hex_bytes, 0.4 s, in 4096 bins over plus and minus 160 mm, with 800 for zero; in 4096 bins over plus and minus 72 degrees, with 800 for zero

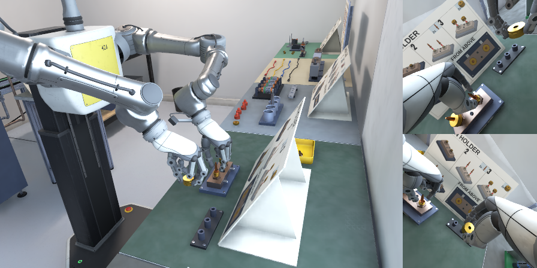R -66 447 643, 0 100 1, 97 0 -23, 21, tips 15 32 134, 26 68 135, 7 68 135, -11 47 60. L 13 508 793, -1 100 -1, -78 0 62, 13, tips 15 -30 134, 17 -69 136, 7 -48 74, -11 -44 67. Base. Camera 589, -3 44 90, 100 7 0

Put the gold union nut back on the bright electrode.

800800800800800800F288008008008008008008008008008008008007FF80678F800800800E2E7FF7F08078008008008017FB80C800802819800800800
